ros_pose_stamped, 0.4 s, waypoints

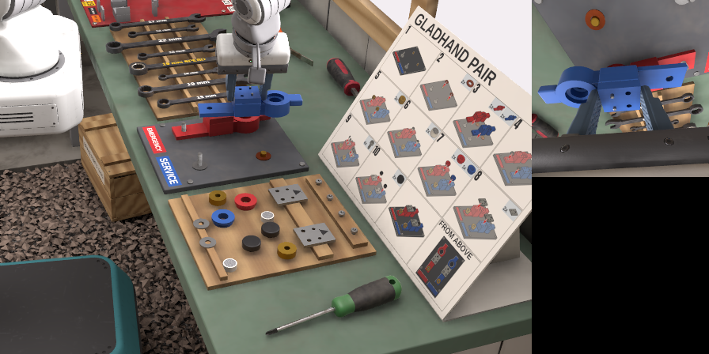R 443 -267 110, 2 38 -93, -100 5 0, 44. Base. Camera 193 -1447 775, 20 80 -57, 98 -20 5
pose: {position: {x: 0.4429, y: -0.2669, z: 0.1097}, orientation: {x: -0.676, y: 0.711, z: 0.132, w: 0.140}}
gripper: {position: 0.0438}
base: {forward: 0.0000, left: 0.0000, turn_left: 0.000}

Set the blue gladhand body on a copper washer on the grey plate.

pose: {position: {x: 0.4165, y: -0.3268, z: 0.0874}, orientation: {x: -0.741, y: 0.645, z: 0.143, w: 0.123}}
gripper: {position: 0.0307}
base: {forward: 0.0002, left: 0.0000, turn_left: 0.000}
